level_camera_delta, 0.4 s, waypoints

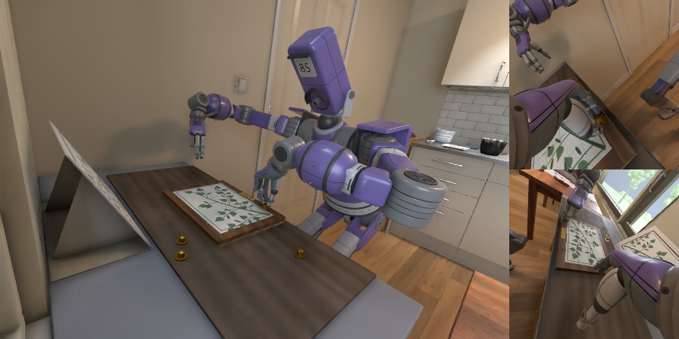R -201 253 975, 1 100 0, 20 0 -98, 96, tips 15 -11 123, 24 105 124, 6 105 125, -10 40 66. L 76 326 720, 2 100 -1, 46 -1 -89, 19, tips 15 -30 124, 24 -64 125, 6 -63 125, -10 -40 64. Base. Camera 383, 3 30 95, 99 -11 0

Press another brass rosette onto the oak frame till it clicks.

R500500499500500500499t500500500i500501499m500500500r500500499 L510478475500500502505t500502500i500498500m500497500r500500502 B499500500
